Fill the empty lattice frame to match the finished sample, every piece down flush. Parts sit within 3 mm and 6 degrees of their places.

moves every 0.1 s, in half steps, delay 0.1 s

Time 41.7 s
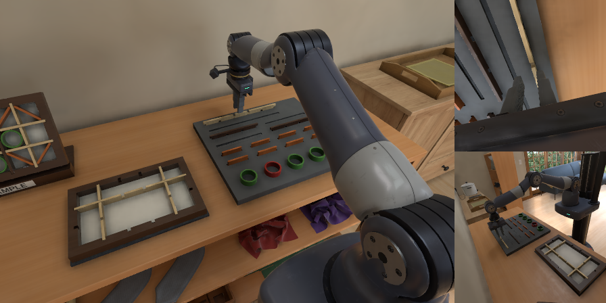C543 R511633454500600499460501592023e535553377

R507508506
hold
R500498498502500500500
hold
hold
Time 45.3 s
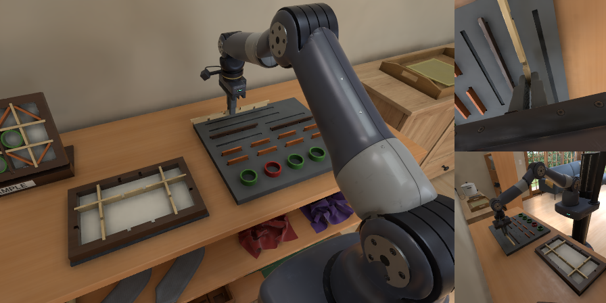C543 R501628440500600500460500592007e530535368

R440498411
R440498411
R442498413
R440498411
R442498413
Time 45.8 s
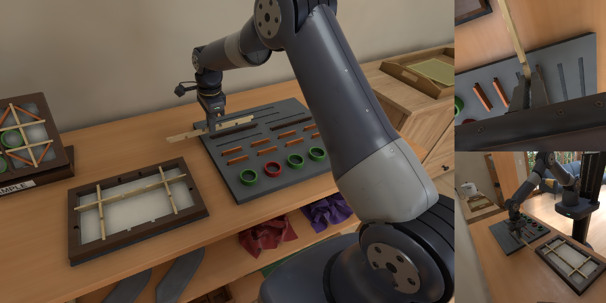C543 R483628413500600500461500592007e520521353

R440498411
R440498411
R442498411
R440498411
R442498413
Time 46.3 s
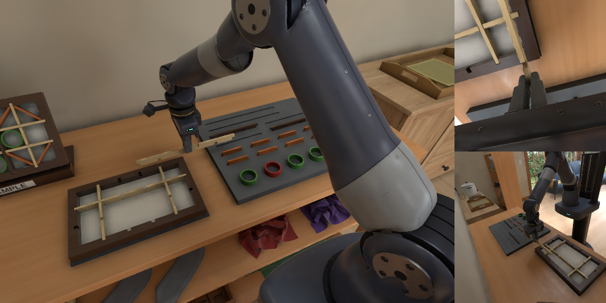C543 R466628389500600500461500592007e511516340

R442498413
R442498411
R440498411
R442502411
R445506416
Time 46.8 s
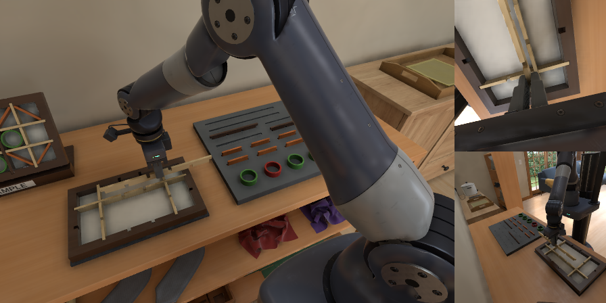C543 R450628365500600500461500592007e503515328

R454516430
R468524452
R483526474
R494520488
R501512496
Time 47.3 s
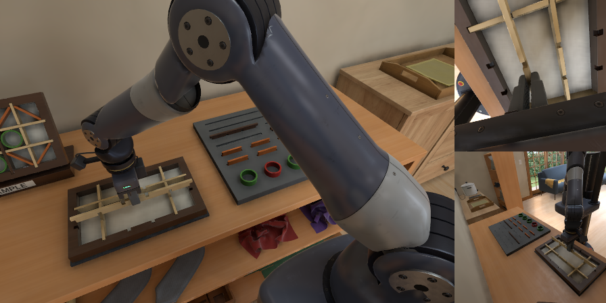C543 R440633351500600500460500592007e497518323

R502506498
hold
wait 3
R502498500
R504498501
R504498501
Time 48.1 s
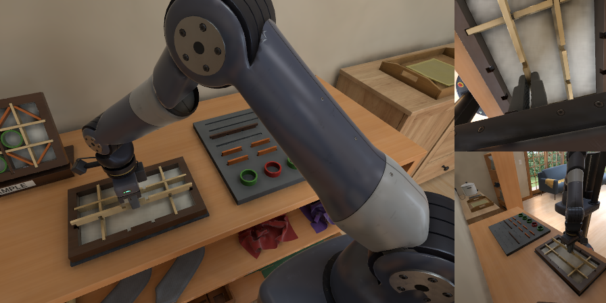C543 R440635351500600500460500592007e496519323

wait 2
R502500500
R500504500
R500506498
R500508498
R502508500
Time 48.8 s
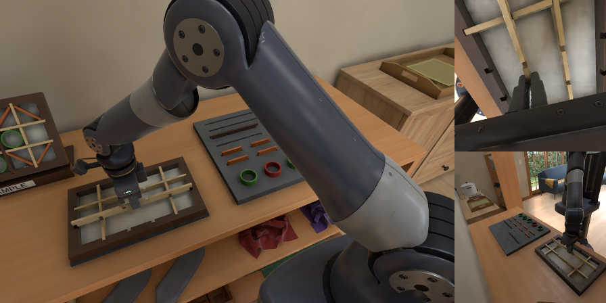C543 R440636351500600500461500592007e496520324

R500508502
R500508502
R502508500
R502504498
R503502497
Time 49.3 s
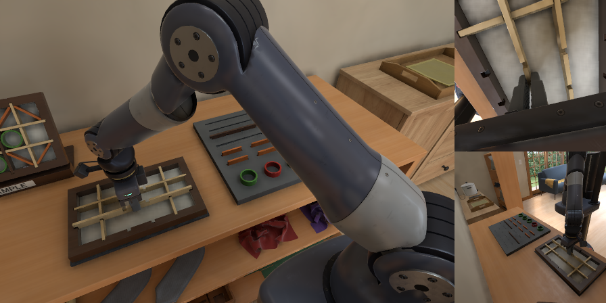C543 R440639351500600500460500592007e495521324

R505502495
R506502493
R505500497
R504498501
hold
R503500503
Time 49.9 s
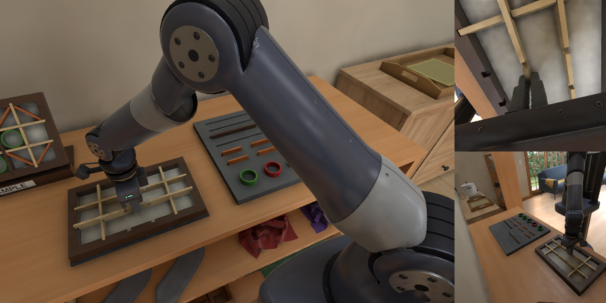C543 R440639351500600500460500592007e495521324

R502502502
R502506500
R502508498
R502510498
R502510498
hold
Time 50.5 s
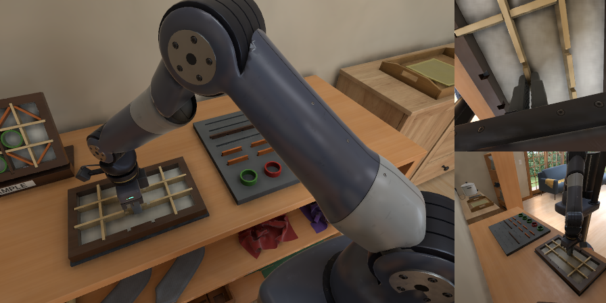C543 R440641351500600500460500592007e494523324

hold
R502502500500500500516
R502500500
hold
R502490498
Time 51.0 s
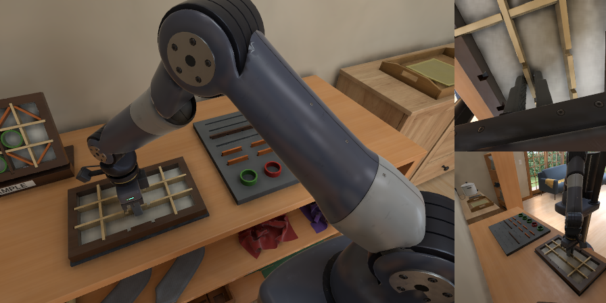C543 R440642351500600500460500592020e494523325

R502468498
R505450503
R522454521
R540466542
R558480562
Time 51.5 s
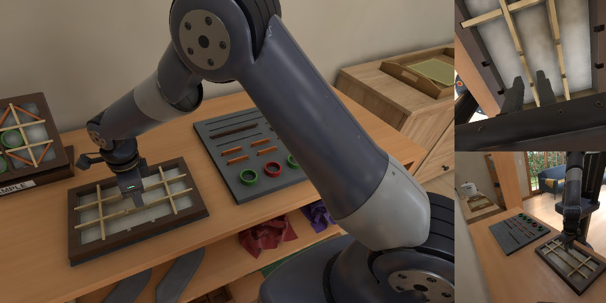C543 R443633354500600500460500592023e498518324

R569490575
R572496580
R572498580
R574498580
R572498580
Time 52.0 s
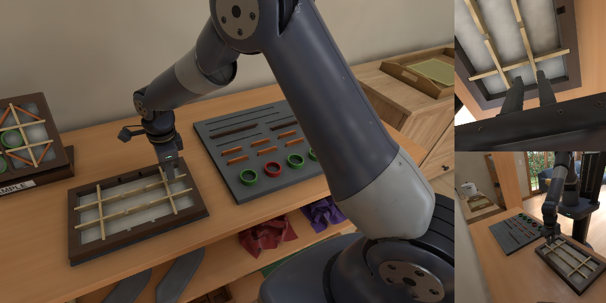C543 R461631375500600500460500592023e508515334

R574498580
R573498578
R574498580
R574500580
R573500578
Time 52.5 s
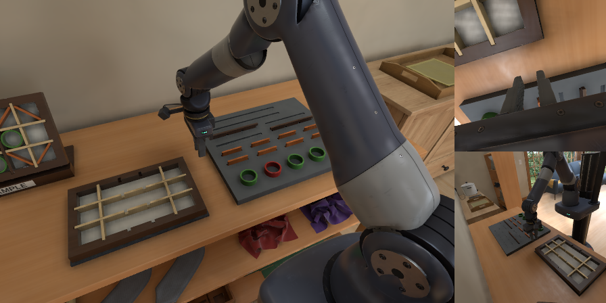C543 R482631399500600500460500592023e520516348

R573498578
R572498580
R573500578
R573500578
R571500578
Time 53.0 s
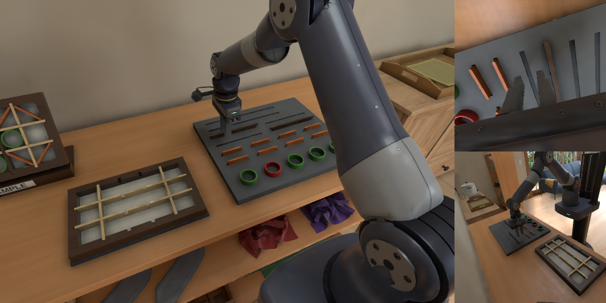C543 R501631421500600500460500592023e530522359

R561504565
R546508549
R530510531
R517510516
R507506506
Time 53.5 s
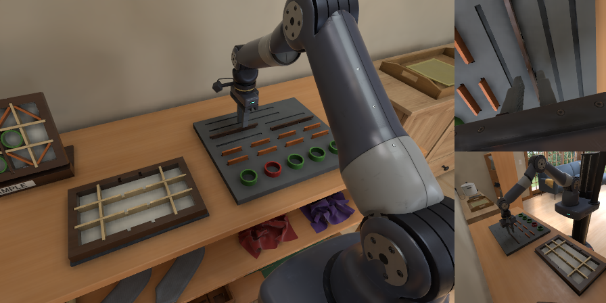C543 R512634433500600500460500592023e535529366

R502502500
hold
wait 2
R500498498
R498498498
hold
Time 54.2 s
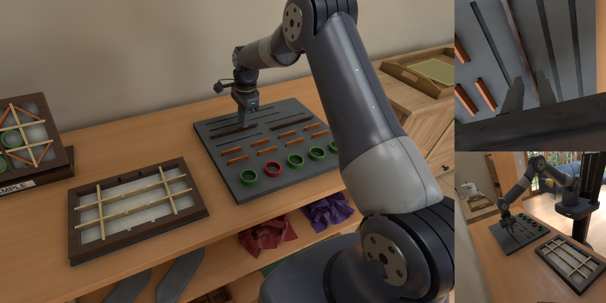C543 R512634434500600500460500592023e535529366

hold
hold
R478516487
R460532479
R463530481
R482516490
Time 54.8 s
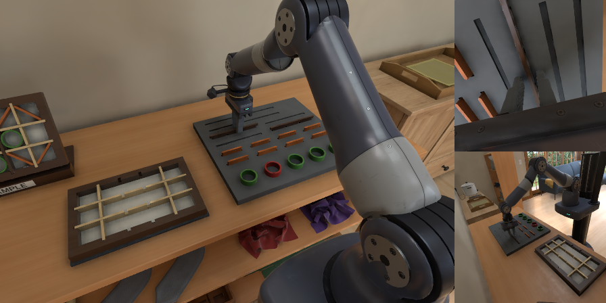C543 R506639431500600500460500592023e531531366

R493506494
hold
hold
R500498498498500500478
hold
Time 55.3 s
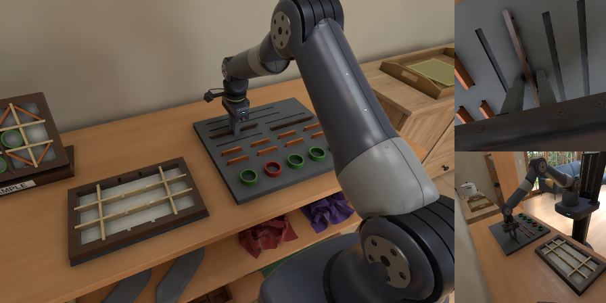C543 R505640430500600500460500592023e531532366

hold
R502498500
hold
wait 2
R500496498
R500486498
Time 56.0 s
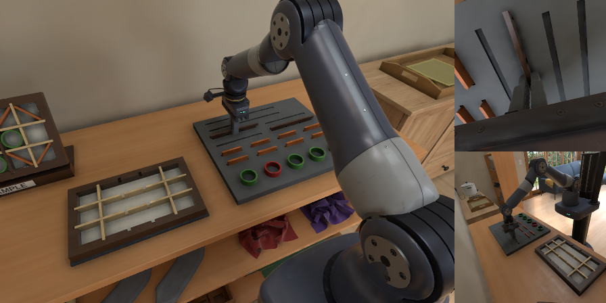C543 R505640430500600499460501592006e530532366

R499470496
R491454488
R479446475
R462456459500510500500
R447472445500520500500
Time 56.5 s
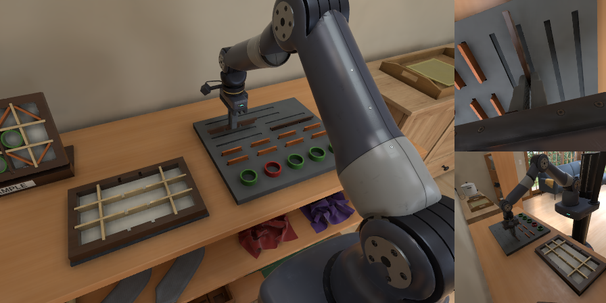C543 R501630427500600499461501592006e529524361

R440486437500528500500
R440492437500534502500
R440498437500536502500
R440498437500536500500
R440498437500538500500
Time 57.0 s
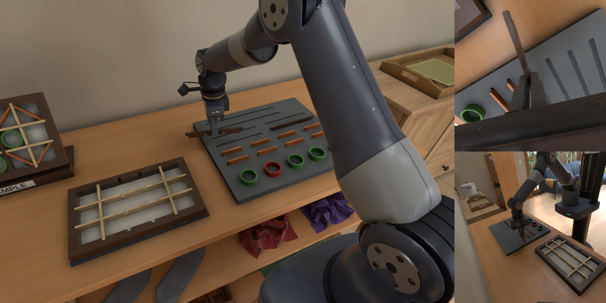C543 R485628410500600500490500599006e521519351

R440498437500538500500
R440498437500536502500
R438498437500536502500
R441498435500538500500
R440498437500538500500
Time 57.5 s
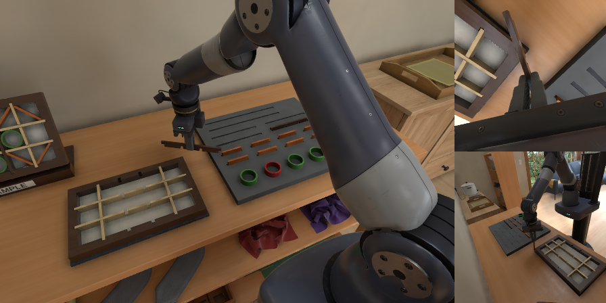C543 R468628393500600500525500597006e512517342

R440498437500538502500
R440498437500538502500
R440498437500536500500
R440498437500536500500
R442500438500538502500
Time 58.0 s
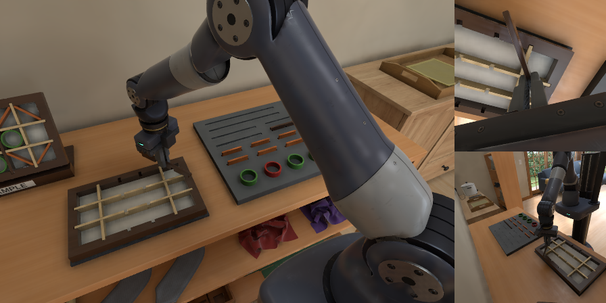C543 R453628378500600500554500584006e506517335

R442500438500538502500
R440500437500538502500
R442506440500536500500
R450516448498538500500
R462524459500536502500
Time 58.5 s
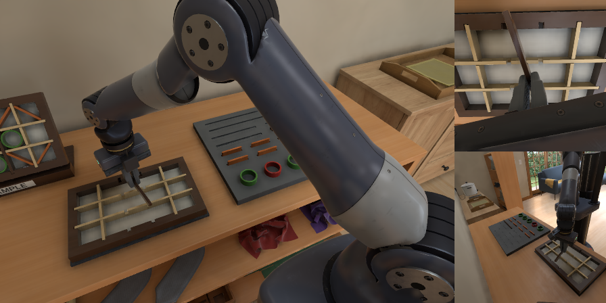C543 R436629361501600500580499561006e497521327

R479524475500530502500
R491520488500522502500
R498512498
R502506498
R504500499500500500500
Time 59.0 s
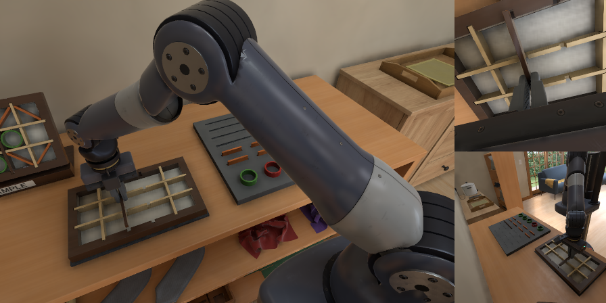C543 R430635355500600500592500540006e492526325

hold
R502498500
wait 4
R504498499
hold
hold
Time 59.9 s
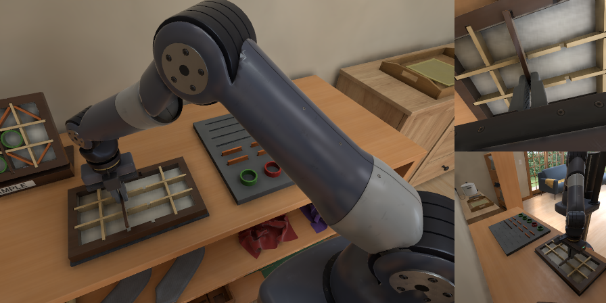C543 R431635355500600500592500540006e492525325

R502496500
hold
R502500500
R502504500
R502508500
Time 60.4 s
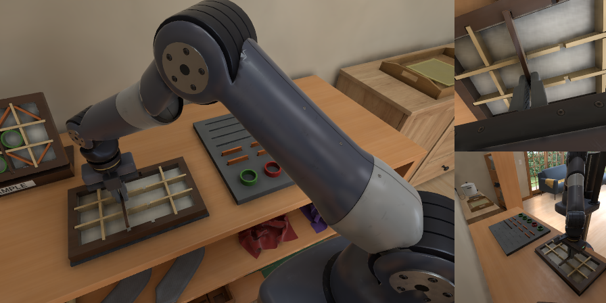C543 R431635355500600500592500540006e492526325

R502510500
R502510500
R504508501
R504508501
R504508501
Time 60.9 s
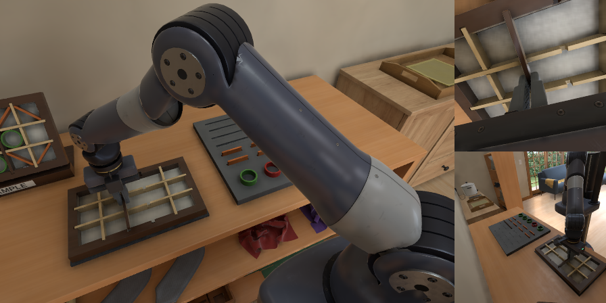C543 R431638355500600500592500540006e491527326

R502506498
R500500498
R498502498
R497502495
hold
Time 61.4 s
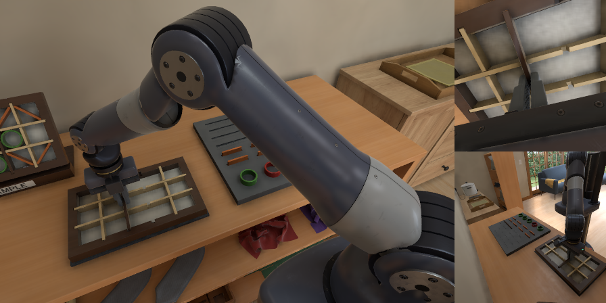C543 R430639355500600500592500540006e491528326

R503500497
R507500497
R509500498
R506502499
R504506499
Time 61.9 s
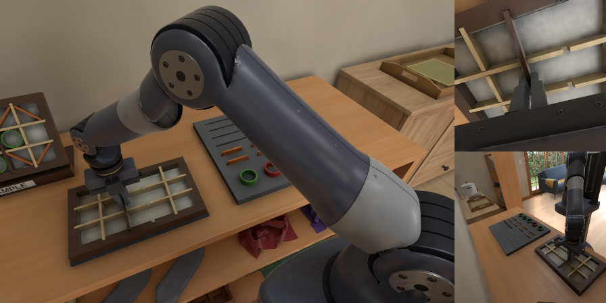C543 R431639355500600500592500540006e491528326

R504510499
R502510498
R502510498
hold
hold
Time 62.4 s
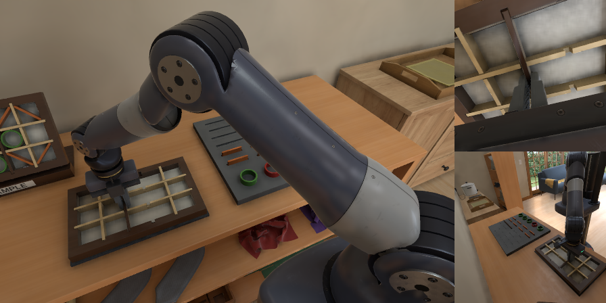C543 R431641355500600500592500540006e490529326

R504502499500500500516
R504500499
hold
R500490500
R502470498
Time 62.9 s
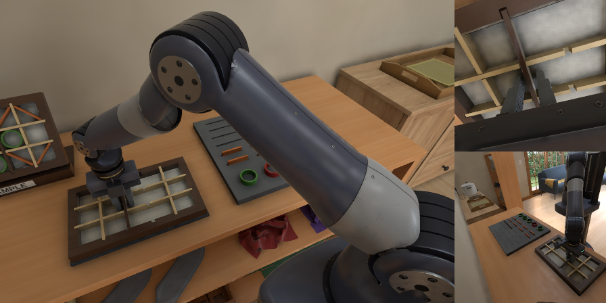C543 R431641355500600499592500540022e490529326

R506450501
R526452514500492500500
R550466532500484500500
R573480547500478500500
R586490556500474500500
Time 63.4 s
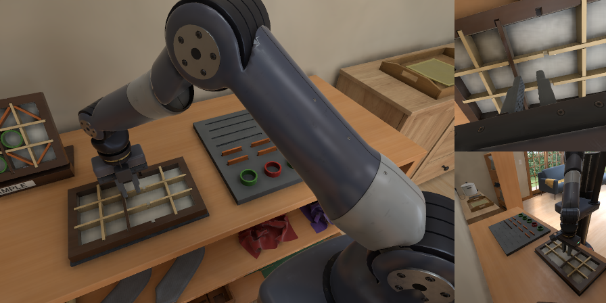C543 R440632361500600500587500549022e498520328

R595496561500472500500
R596498563500470500500
R595498561502470498500
R593498560502470498500
R595498561500470500500
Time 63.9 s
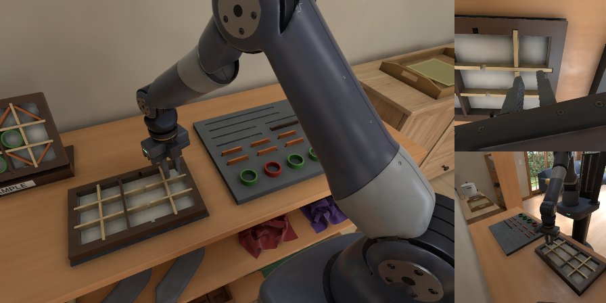C543 R465631378500600500570500571022e511514337

R596498563500470500500
R595500561500472498500
R593500560500472498500
R593498560500470500500
R593498560502470500500
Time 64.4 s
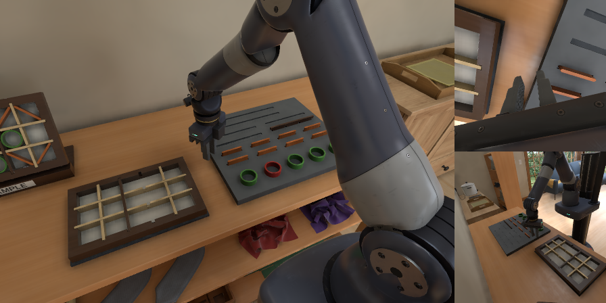C543 R490631395500600499548501588022e524512346

R595498561502470498500
R595498561500470498500
R595498561500472498500
R593498560500472500500
R593500560500470500500
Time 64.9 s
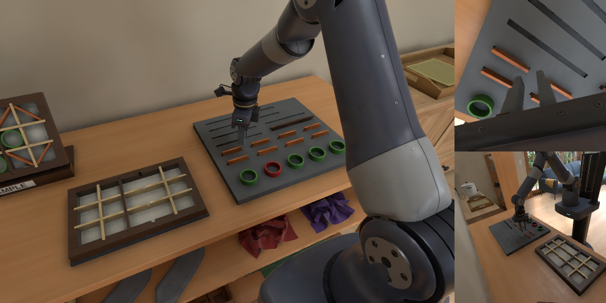C543 R516631412500600500523500597022e537514355

R593500560502470498500
R593498560502470498500
R593498560500470500500
R595500561500470500500
R593500558500472498500
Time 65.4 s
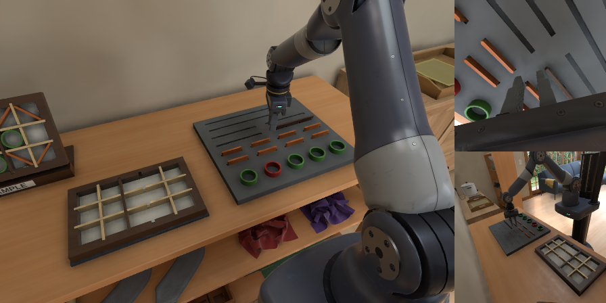C543 R541631429499600500494500600022e550520363

R593500560500472498500
R592500558502470500500
R575504548502470500500
R558508536500472498500
R536512523500478498500
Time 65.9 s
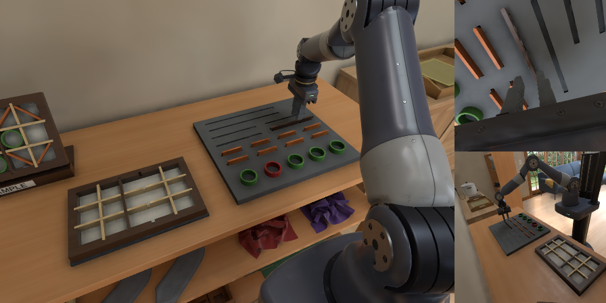C543 R561632442499600500470500595022e560527370

R518512510502484500500
R507506504502490500500
hold
R500498498
hold
hold
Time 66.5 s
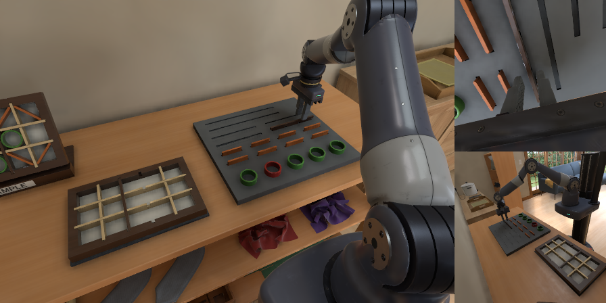C543 R565634445500600500460499592022e563532372

hold
R498498498
R497498497
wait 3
R478516489
R457530480498500500500
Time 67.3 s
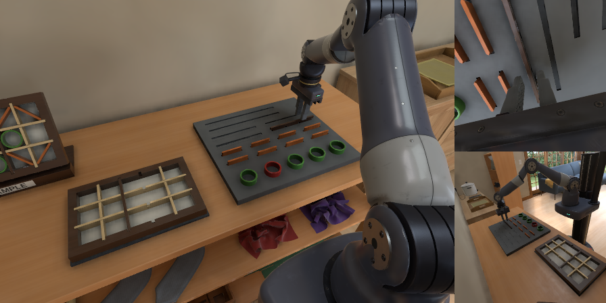C543 R564635445500600501460499592022e562532372

R461528481
R477516491
R493506494
hold
R500498498
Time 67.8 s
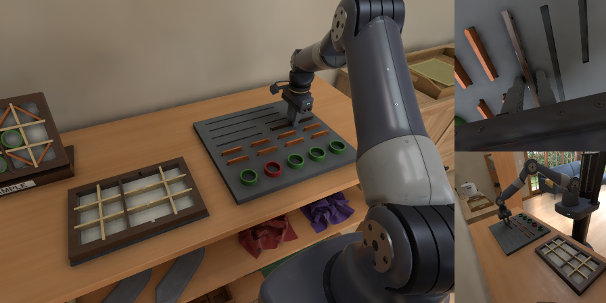C543 R557640441500600499460501592022e558532372

hold
R500498500500500500478
hold
R500498498
hold
